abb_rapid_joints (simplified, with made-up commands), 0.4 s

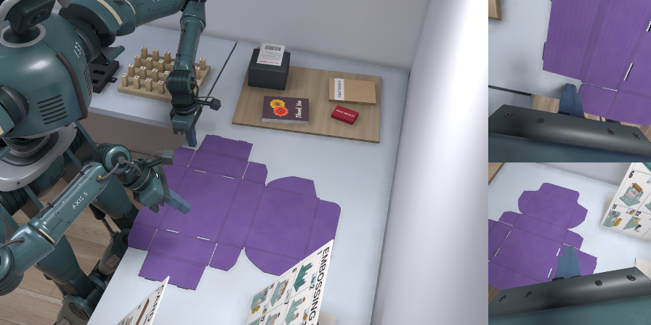R joints 66 42 -67 126 48 -78 35, 467 -78 172, 58 32 -75, 63 -75 17, 0. L joints 76 72 -107 138 56 -73 83, 290 260 13, 11 2 -99, 18 -98 0, 0. Torso joints 372. Base. Camera 942 -793 1170, -30 64 -71, 90 44 2
T_ROB_R: MoveAbsJ [65.7,42.5,-67.3,126.3,47.9,-77.6,34.5], v10, fine, tool0;
T_ROB_R: g_MoveTo 0.0;
T_ROB_L: MoveAbsJ [75.7,72.3,-107.4,138.4,56.4,-72.7,83.3], v10, fine, tool0;
T_ROB_L: g_MoveTo 0.0;
Set_torso [372.0];
Set_base [0.0,0.0,0.0];

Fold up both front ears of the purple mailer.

T_ROB_R: MoveAbsJ [56.4,41.0,-61.2,126.9,58.7,-97.6,53.4], v300, fine, tool0;
T_ROB_L: MoveAbsJ [74.9,71.9,-107.9,137.6,55.5,-71.7,83.5], v10, fine, tool0;
